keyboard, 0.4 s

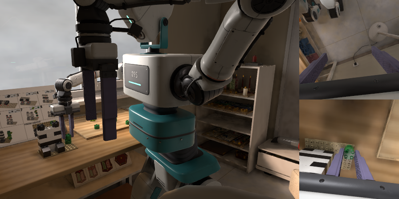R -415 417 1029, -1 100 0, 73 0 68, 30. L -108 151 443, 0 100 0, 49 0 -87, 128. Base. Camera 467, 0 22 98, 100 0 0

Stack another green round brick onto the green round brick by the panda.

R> d1 f14 x10
